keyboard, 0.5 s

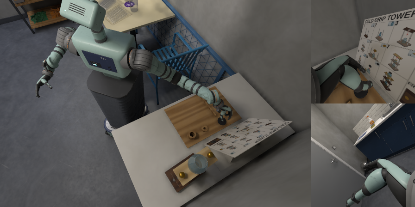R -681 917 574, 48 10 -87, -85 27 -44, 81, tips 13 -10 103, 18 89 104, 3 90 105. L 475 979 424, 14 84 -53, -97 0 -24, 17, tips 13 -19 104, 13 -60 105, 5 -37 63. Base. Camera 1115, 2 88 48, 100 -3 0

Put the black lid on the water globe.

L> d25 f64 w36 k1 q8
